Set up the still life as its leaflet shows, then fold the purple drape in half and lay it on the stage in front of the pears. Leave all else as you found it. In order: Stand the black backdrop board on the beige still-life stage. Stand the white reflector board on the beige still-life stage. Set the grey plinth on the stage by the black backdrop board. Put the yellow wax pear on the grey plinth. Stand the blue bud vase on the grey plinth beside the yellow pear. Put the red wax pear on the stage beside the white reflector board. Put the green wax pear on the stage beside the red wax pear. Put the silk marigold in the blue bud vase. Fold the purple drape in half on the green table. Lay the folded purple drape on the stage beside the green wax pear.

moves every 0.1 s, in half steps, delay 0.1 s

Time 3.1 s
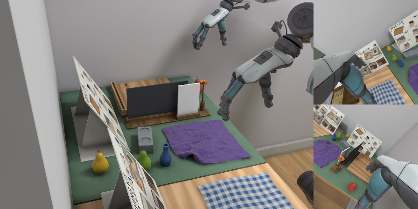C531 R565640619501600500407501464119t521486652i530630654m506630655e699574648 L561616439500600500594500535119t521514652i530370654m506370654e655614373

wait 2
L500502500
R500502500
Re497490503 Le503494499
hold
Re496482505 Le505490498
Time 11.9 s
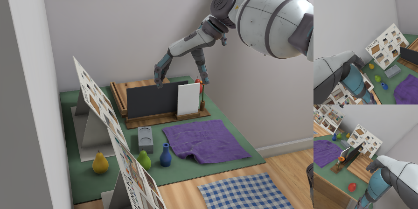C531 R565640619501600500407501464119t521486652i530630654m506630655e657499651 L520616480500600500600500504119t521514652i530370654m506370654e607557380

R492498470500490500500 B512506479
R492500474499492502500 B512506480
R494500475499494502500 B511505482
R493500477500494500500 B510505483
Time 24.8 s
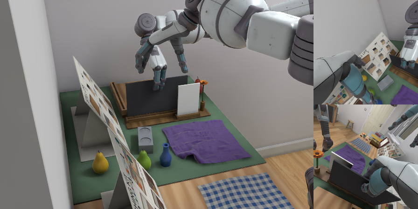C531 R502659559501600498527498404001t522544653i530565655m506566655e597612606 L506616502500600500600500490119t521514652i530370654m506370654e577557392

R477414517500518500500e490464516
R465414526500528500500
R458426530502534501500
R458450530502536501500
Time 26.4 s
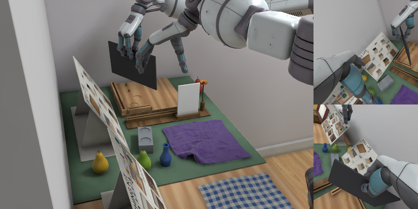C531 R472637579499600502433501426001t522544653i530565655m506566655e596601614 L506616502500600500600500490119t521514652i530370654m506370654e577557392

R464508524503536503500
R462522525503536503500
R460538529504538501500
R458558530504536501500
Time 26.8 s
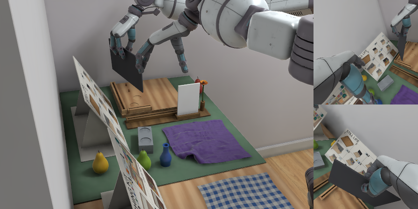C531 R463641586500600504413502450001t522544653i530565655m506566655e595600612 L506616502500600500600500490119t521514652i530370654m506370654e577557392

R457572527503534503500
R464572524503528503500
R475556517503520503500
R485534512501512503500
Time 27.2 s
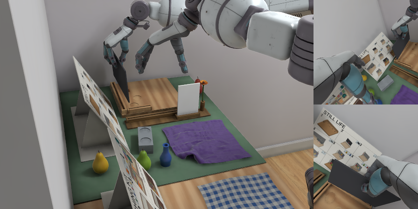C531 R455655591500600505405501469001t522544653i530565655m506566655e592602605 L506616502500600500600500490119t521514652i530370654m506370654e577557392

hold
hold
R502502501502500501500
R500502500
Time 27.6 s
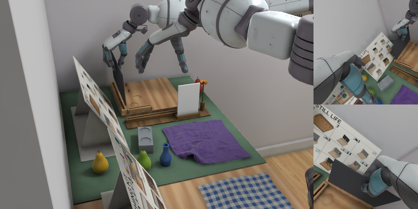C531 R455657592499600505404501471001t522544653i530565655m506566655e592603604 L506616502500600500600500490119t521514652i530370654m506370654e577557392

R500502500501500503500
R501502498501500504500
R503506499501500504500i499493497m501496497
R502506501498498506500
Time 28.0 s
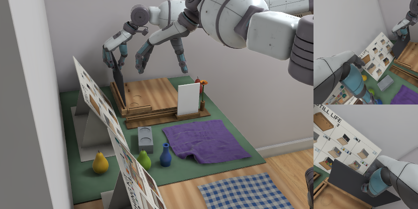C531 R455658592497600506404499471001t522544653i530565655m506566655e593605606 L506616502500600500600500490119t521514652i530370654m506370654e577557392

R502506501498498506500
R503506499500500506500
R503506499500500506500e510508514
R502508501e506502508
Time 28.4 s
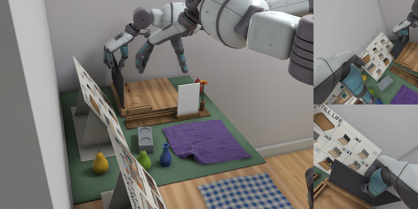C531 R455659592492600505405494471001t522544653i530565655m506566654e596607608 L506616502500600500600500490119t521514652i530370654m506370654e577557392

R500508500
R501510498
R501508496
R502504494
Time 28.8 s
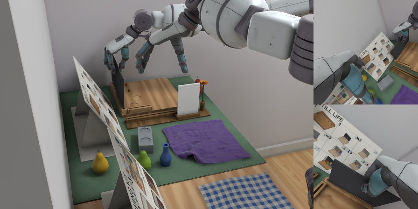C531 R455661592492600505405494471001t522544653i530565655m507566654e596608608 L506616502500600500600500490119t521514652i530370654m506370654e577557392

R501504496498500499500
R500506500
R499506504498500499500
R499506504496500499500
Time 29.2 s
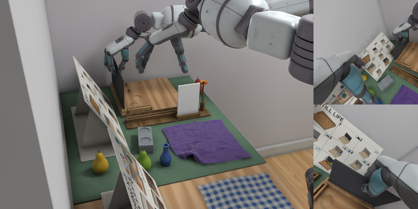C531 R455662591492600503405494471001t522544653i530565655m507566654e596608607 L506616502500600500600500490119t521514652i530370654m506370654e577557392

R497504503t502509498m500497499
R497506503497500497500
R495506502498500495500
R492508504499500496500
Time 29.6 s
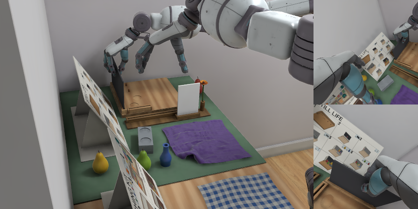C531 R454664592495600501404495471001t522544653i530565655m506566654e594607605 L506616502500600500600500490119t521514652i530370654m506370654e577557392

R493510502499500496500
R495514502502500494500
R495518502
R499500502500500500500
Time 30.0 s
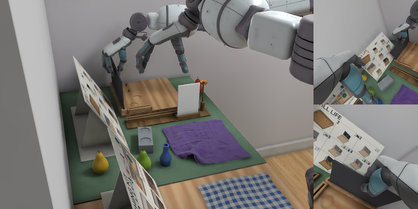C531 R453664592497600501404498471001t522544653i530565654m506566654e591604601 L506616501500600500600500490119t521514652i530370654m506370654e577557392

R501498503
R499500504500500500500
hold
hold
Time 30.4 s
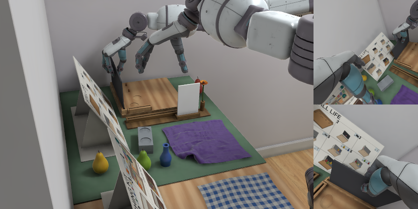C531 R453664592497600501404498471001t523544653i530565654m506566654e591604601 L506616502500600500600500490119t521514652i530370654m506370654e577557392

Rt501510497i500494498
R500498500
R500490500501500498500
R500482500
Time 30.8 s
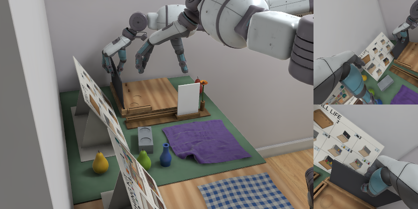C531 R453664592498600501404498471001t523544653i530565655m506566654e591604601 L506616502500600500600500490119t521514652i530370654m506370654e577557392

R498474499
R500478500
hold
R502498501
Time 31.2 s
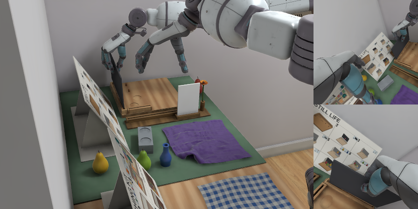C531 R453659592498600502404499471001t523544653i530565655m506566654e591602602 L506616502500600500600500490119t521514652i530370654m506370654e577557392

R500500500
hold
hold
R504500499497500501500
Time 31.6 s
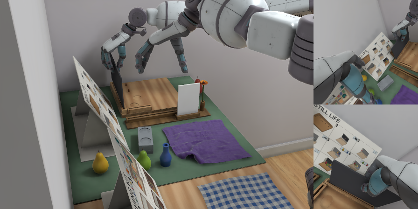C531 R453659592498600502404499471001t523544653i530565655m506566654e591602602 L506616502500600500600500490119t521514652i530370654m506370654e577557392

R508500501496500505500
R510500501494500504500
R508498501494500504500
R504502499
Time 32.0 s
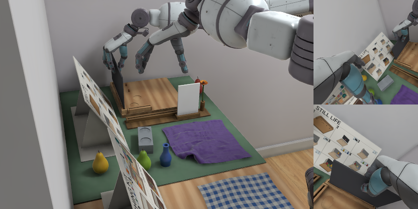C531 R454659592495600498405495471001t523544653i530565655m506566654e594606606 L506616502500600500600500490119t521514652i530370654m506370654e577557392

R503508499
R501506498
R501506498
R501506496
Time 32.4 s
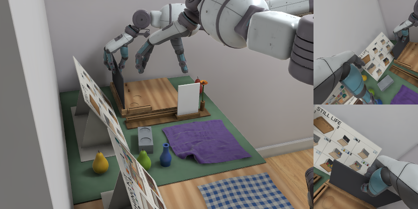C531 R455661592495600498405494471001t523544653i530565655m506566654e594607606 L506616501500600500600500490119t521514652i530370654m506370654e577557392

R502504494
R501504498498500499500
R499506502
R499506504498500499500
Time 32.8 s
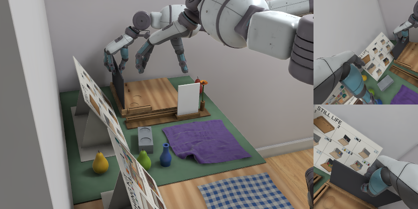C531 R455662591495600497404494471001t523544653i530565655m506566654e595607606 L506616502500600500600500490119t521514652i530370654m506370654e577557392

R499508504496500499500
R497506503
R495506502497500497500
R495506502499500496500
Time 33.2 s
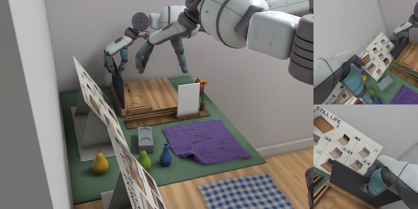C531 R454664592496600494404495471001t523544653i530565655m506566654e593606603 L506616502500600500600500490119t521514652i530370654m506370654e577557392

R493508502499500496500
R494510500499500496500
R494508500501500496500
R496508501501500496500t500511497i499494498m500498499
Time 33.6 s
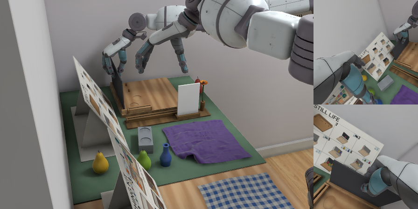C531 R453666592499600494404498471001t523544653i530565655m506566654e590604599 L506616502500600500600500490119t521514652i530370654m506370654e577557392

R498508499
R502508501
hold
hold
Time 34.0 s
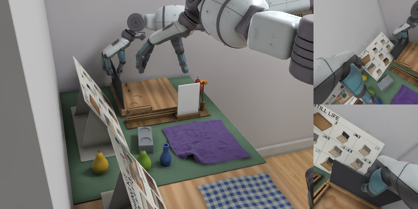C531 R453667592501600494404499471001t522544653i529566655m506566654e588602597 L506616502500600500600500490119t521514652i530370654m506370654e577557392

R498502499
hold
R500502500
hold
R499502502
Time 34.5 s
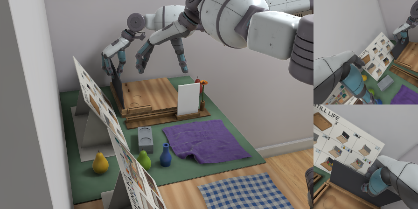C531 R453667592501600494404499471001t522544653i529565655m506566654e588602597 L506616502500600500600500490119t521514652i530370654m506370654e577557392

R500500500
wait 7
Rt500508497i500495498m500498499
Rt500503500i500498500m500499500
Rt500499500i500501500m500501500
hold
Rt500499500m500501500
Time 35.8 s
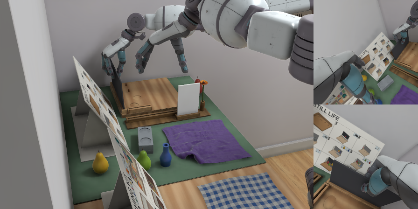C531 R453666592501600494404499471004t522543654i530567655m506567655e588602597 L506616502500600500600500490119t521514652i530370654m506370654e577557392

Ri500501500m500501500
Rt500497500i500503500m500503500
Rt500493500i500509500m500508500
Rt500492500i500513500m500511500
Rt500495500i500509500
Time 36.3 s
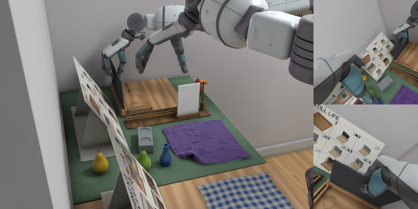C531 R453667592501600494404499471013t522538654i530572655m506573654e588602597 L506616502500600500600500490119t521514652i530370654m506370654e577557392

Rt500499500
Rt500502500
hold
hold
R501484503 L508510513500508500500t500497501i500503501m500503500
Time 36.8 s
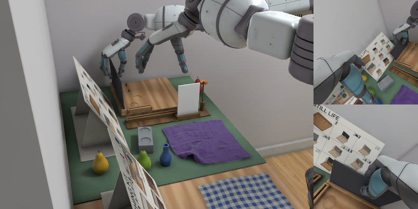C531 R453667592501600494404499471022t522537654i530579655m506579655e588602597 L506616502500600500600500490119t521514652i530370654m506370654e577557392

R501462504 L515520529500516500500t500494501i500507501m500507500
R504436506 L523530544498524499500t500490501i500510501m500510500
R513420506500502500500 L528534554498530499500t500489501i500510500m500511500
R539424509500506500500 L533538558501534498500t500489500i500510500m500511500e492516518
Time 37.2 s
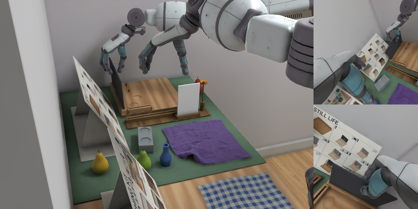C531 R454656592501600494404499471022t522537654i530579655m506579655e591601603 L510621509500600499597499476106t522506653i530380655m506378654e575560395

R566442512500508500500 L532540560501536498500t500489500i500510500m500511500e491516520
R586468515503512499500 L532538560500536500500t500490500i500511500m500511500e488518523
R594488516501514498500 L532538560500534500500t500490500i500511500m500511500e487522525
R598502515501514498500 L531540557501534498500t500489500i500511500m500511500e489522526
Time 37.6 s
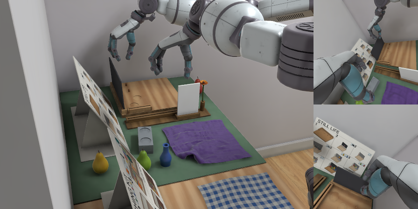C531 R468646595500600496402499479022t522537654i530579655m506579655e606609623 L517629522500600498587499451080t522493653i530393655m506392654e573564400

R598498515501514498500 L528536559501536498500t500490500i500511500m500511500e489518530
R599502513501514498500 L529538557501536498500t500491500i500511500m500512500e489520532
R599504513501516498500 L531540557501536498500t500491500i500511500m500512500e488522534
R600504516501516498500 L533540558501534498500t500491500i500511500m500512500e487522536
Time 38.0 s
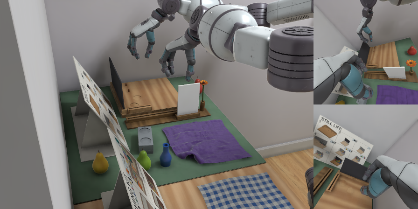C531 R487645598499600498401499488022t522537654i530579655m506579655e620613635 L522636533501600497573498432057t522482653i530404655m506404654e571567405

R600502518501514498500 L530538559501534498500t500491500i500506500m500506500e486520540
R598504517501514496500e578494555 L530540559501536498500t500490500i500506500m500505500e487520544
R597504515501514496500e576486550 L530540559500534500500t500499499i500504499m500502499e488522547
R592500515501514498500 L529536557500532500500t500490498i500511498m500506499e490522547
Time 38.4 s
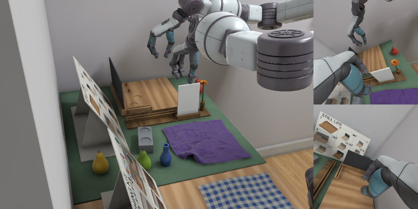C531 R511645602499600500400499501022t522537654i530579655m506579655e643613650 L530646547501600497550496413034t522470654i530415655m506415655e567572417

R585504513501512498500 L528536552501530498500t500499500i500501500m500502500e491524545
R564504510501510498500 L522526541501524498500t500497501e494518536
R542502508499506497500 L514518526500516500500t500496500i500501500m500501500
R520500503 L506510513t500499500i500499500m500499500
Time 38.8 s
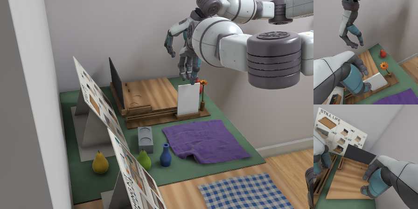C531 R527646604499600501400499509022t522537654i530579655m506579655e653611656 L535652557501600496533496406028t522467653i530419654m506418654e566576425

R506504500
R500502500501500498500 Lm500499500
hold
R500500500 L500502500
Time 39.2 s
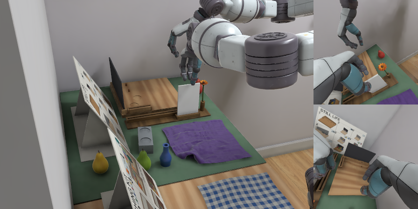C531 R529646604500600500400500510022t522537654i530579655m506579655e655610657 L536654558501600496530496405027t522466653i530418654m506417654e566577426

L497516501
L496534501502502501500
L496546501
L496550499e502524505
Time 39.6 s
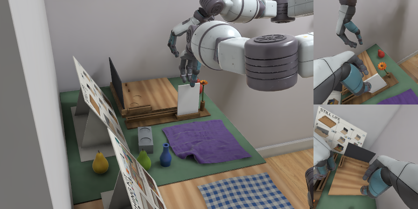C531 R529646605500600500400500510022t522537654i530579655m506579655e655610657 L535657559501600497529497404028t522466653i530418654m506417654e566579426

L498542499
L502530501
L502516501
hold
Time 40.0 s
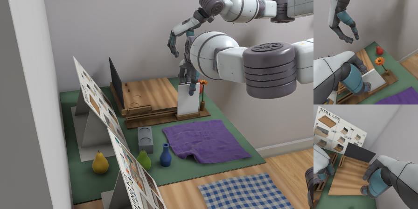C531 R529646605500600500400500510022t522537654i530579655m506579655e655610657 L535667559501600497529497404028t522466653i530418654m506417654e567584428

hold
hold
Lt500497500i500503500m500503500
Lt500495500i500504500m500504500
Li500504500m500504500
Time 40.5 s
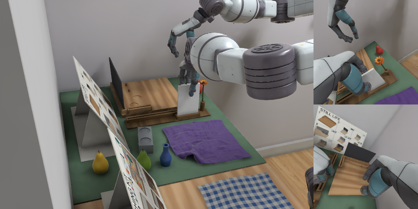C531 R529646605500600500400500510022t522537654i530579655m506579655e655610657 L535667559501600497529497404023t522464653i530420654m506420654e567584427

Lt500496500i500505500m500504500
Lt500496500i500505500m500504500
Li500505500m500504500
Lt499496500i500505500m500504500
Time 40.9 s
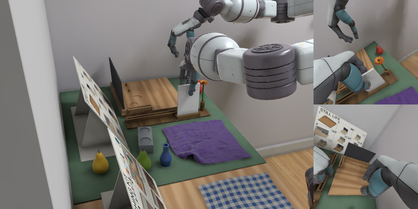C531 R529646605500600500400500510022t522537654i530579655m506579655e655610657 L535667559501600497529497404013t522459653i530426655m506425654e567584427

Lt499496500i500505500m500504500
Lt500496500i500505500m500504500
Lt500496500i500505500m500504500
Lt500496500i500505500m500504500
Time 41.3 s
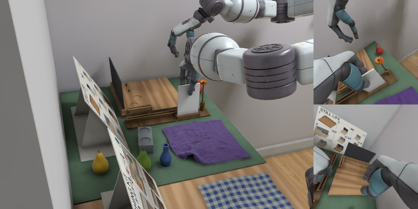C531 R529646605500600500400500510022t522537654i530579655m506579655e655610657 L535667559501600497529497404004t521455653i530431655m506429654e567584427

Lt500501500i500500499m500504500
Li500500499m500505500
Lt500497499i500503499m500499500
Lt501491498i500506499m500499499
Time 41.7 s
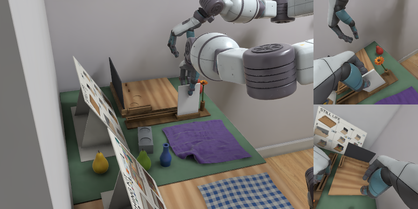C531 R529646605500600500400500510022t522537654i530579655m506579655e655610657 L535667559501600497529497404004t521457654i530432654m506433655e567584427

Lt501487497i500508498m500500499
Li500508498m500503499
hold
Li499509497
Lm500502499
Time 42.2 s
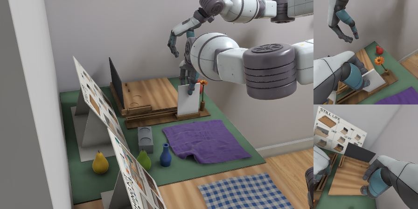C531 R529646605500600500400500510022t522537654i530579655m506579655e655610657 L535667559501600497529497404001t521454654i530433655m506432654e567584427

hold
L498490499
L497472501
L494450506
L490438509e494462506
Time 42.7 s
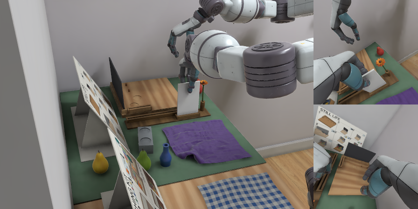C531 R529646605500600500400500510022t522537654i530579655m506579655e655610657 L534661559501600497529497404001t521454654i530434655m506432654e566582427

L473444522499500504500
L442462539499500508500
L416486541499500508500
L399500528500500506500e494506555
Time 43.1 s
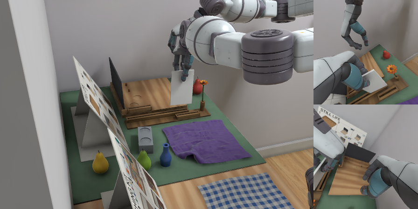C531 R529646605500600500400500510022t522537654i530579655m506579655e655610657 L523652566496600497529498404001t521454654i530434655m506431654e564578436

L392510513500500506500e497510552
L391512502500500506500e500516549
L394510499502500507500e502520549
L399512499500500506500e504522554
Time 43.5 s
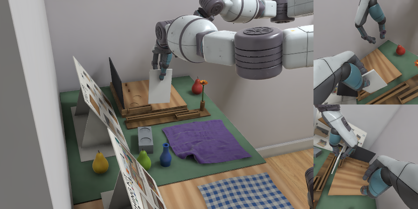C531 R529646604500600500400500510022t522537654i530579655m506579655e655610657 L499654567493600497529499404001t521454654i530434655m506431654e564581447

L411510499500498506500e505518553
L435510498500498506500e504512542
L460506499
hold
